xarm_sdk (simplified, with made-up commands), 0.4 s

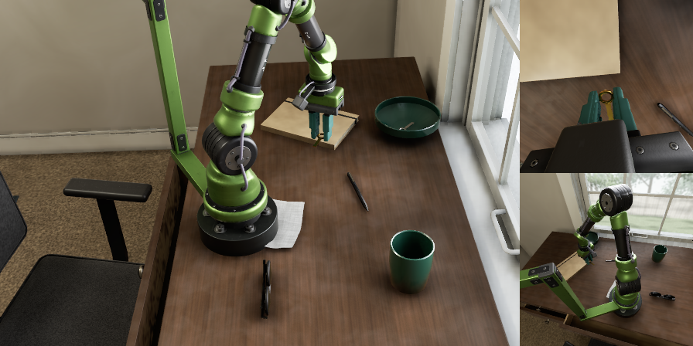R 295 134 58, 0 0 -100, 59 -81 0, 21. Camera -398 -963 950, 34 71 -61, 88 -47 -7
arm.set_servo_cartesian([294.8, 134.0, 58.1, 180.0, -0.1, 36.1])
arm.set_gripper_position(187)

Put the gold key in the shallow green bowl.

arm.set_servo_cartesian([311.9, 131.6, 67.3, 180.0, 0.0, 36.1])
arm.set_gripper_position(3)
